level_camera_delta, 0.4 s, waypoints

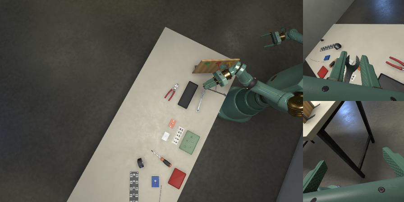R 1050 1422 781, -90 42 -10, 0 22 97, 110. L 356 1029 258, -82 39 -42, -5 69 73, 27. Base. Camera 1434, 1 99 15, 100 -1 0

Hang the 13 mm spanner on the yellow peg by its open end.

R500500501 L500500501500499500473 B498526472
